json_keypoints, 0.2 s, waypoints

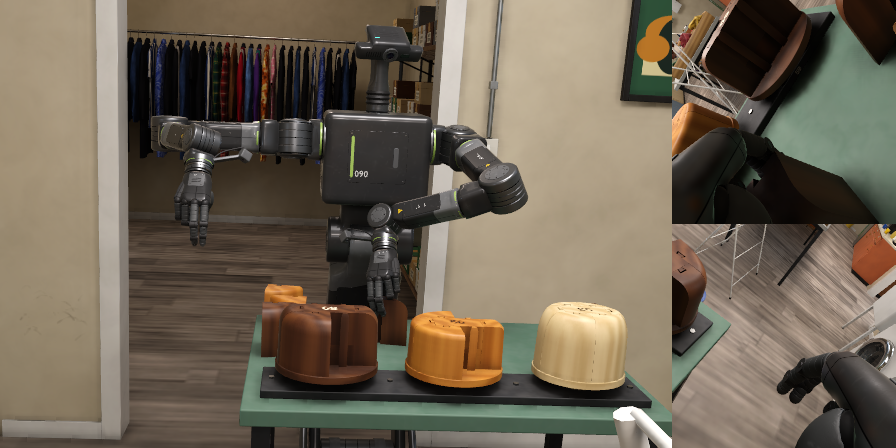R 418 -419 263, 0 0 -100, 100 0 0, 70, tips 15 4 125, 24 89 126, 7 89 125, -9 40 66, -22 39 60. L 330 0 82, 10 19 -98, -95 30 -4, 46, tips 14 -16 124, 24 -78 125, 6 -76 125, -10 -40 63, -21 -39 57. Base. Camera 2022 -219 623, -98 6 -20, 5 100 5
{"right": {"points": [418.9, -419.2, 383.0, 373.6, -419.1, 263.2, 463.2, -419.5, 262.8], "thumb": [14.8, 4.2, 124.6], "index": [24.1, 89.1, 125.6], "middle": [6.8, 88.7, 125.1], "ring": [-9.5, 40.2, 66.0], "little": [-21.7, 38.9, 59.8]}, "left": {"points": [318.1, -22.4, 199.0, 298.1, 10.0, 80.4, 361.4, -9.7, 82.9], "thumb": [14.5, -15.7, 124.3], "index": [23.7, -78.2, 125.4], "middle": [6.1, -75.8, 125.2], "ring": [-9.7, -40.1, 62.9], "little": [-20.7, -39.1, 56.6]}, "base": [0.0, 0.0, 0.000]}

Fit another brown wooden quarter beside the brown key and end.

{"right": {"points": [419.2, -419.4, 382.5, 373.9, -419.6, 262.5, 464.4, -420.3, 262.5], "thumb": [14.8, 4.5, 124.6], "index": [24.1, 88.9, 125.7], "middle": [6.8, 89.5, 126.0], "ring": [-9.6, 39.5, 65.4], "little": [-21.5, 38.9, 59.9]}, "left": {"points": [319.7, -23.3, 204.1, 306.4, 6.9, 85.8, 356.3, -8.5, 87.8], "thumb": [18.9, -59.8, 109.2], "index": [21.8, -54.2, 120.4], "middle": [5.5, -53.8, 117.3], "ring": [-9.7, -40.1, 59.9], "little": [-20.2, -39.9, 55.2]}, "base": [0.3, -0.2, -0.001]}
